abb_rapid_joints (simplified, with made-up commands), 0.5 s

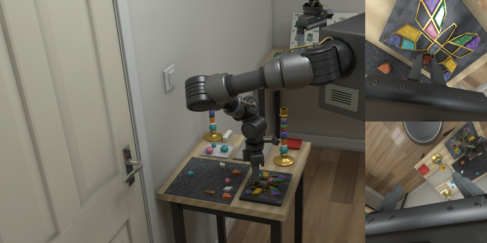R joints 133 8 -86 126 -69 39 -143, 315 -31 484, 0 0 -100, 0 100 0, 110. L joints 75 37 -123 121 -58 -31 -139, 337 261 43, 0 0 -100, -80 60 0, 18. Torso joints 856. Camera -698 1339 989, 73 -54 -42, -62 -78 -9
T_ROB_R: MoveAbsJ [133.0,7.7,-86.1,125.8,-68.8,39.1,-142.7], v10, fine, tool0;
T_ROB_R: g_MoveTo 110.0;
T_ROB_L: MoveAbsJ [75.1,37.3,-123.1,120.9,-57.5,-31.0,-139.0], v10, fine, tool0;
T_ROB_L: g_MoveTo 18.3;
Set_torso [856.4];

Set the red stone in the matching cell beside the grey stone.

T_ROB_L: MoveAbsJ [73.8,37.2,-123.1,119.3,-56.4,-31.4,-140.5], v20, fine, tool0;
T_ROB_L: g_MoveTo 12.5;
